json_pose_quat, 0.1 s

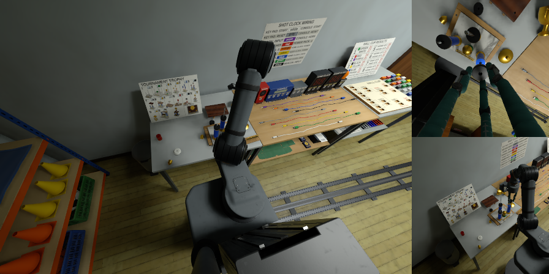R 504 -210 990, 0 1 -100, 96 -30 0, 41. Base. Head -17 56. Camera 8 147 1614, 53 -16 -83, -29 -96 0
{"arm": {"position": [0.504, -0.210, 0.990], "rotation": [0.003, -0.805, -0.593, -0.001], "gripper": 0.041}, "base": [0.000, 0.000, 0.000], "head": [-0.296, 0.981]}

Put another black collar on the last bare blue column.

{"arm": {"position": [0.504, -0.212, 0.971], "rotation": [-0.002, -0.805, -0.593, -0.001], "gripper": 0.037}}
